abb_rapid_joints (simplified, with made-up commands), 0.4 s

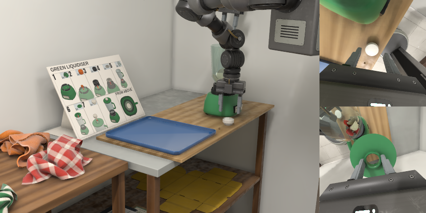R joints 110 -1 -127 46 -70 44 30, 677 -109 377, 2 12 -99, 94 34 6, 46. L joints 85 3 -126 99 -55 -10 130, 427 68 76, 0 0 -100, -81 -58 0, 64. Torso joints 922. Camera -840 1143 534, 83 -49 -26, -50 -86 1
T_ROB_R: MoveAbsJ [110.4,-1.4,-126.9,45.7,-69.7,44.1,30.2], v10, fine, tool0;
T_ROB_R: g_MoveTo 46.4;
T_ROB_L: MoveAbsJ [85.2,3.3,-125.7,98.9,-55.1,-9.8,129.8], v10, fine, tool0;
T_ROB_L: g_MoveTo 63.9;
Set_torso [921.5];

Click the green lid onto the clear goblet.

T_ROB_R: MoveAbsJ [110.2,-1.1,-113.5,60.2,-70.9,34.9,47.8], v300, fine, tool0;
T_ROB_R: g_MoveTo 33.2;
T_ROB_L: MoveAbsJ [85.3,3.4,-125.7,99.1,-55.1,-9.9,129.9], v10, fine, tool0;
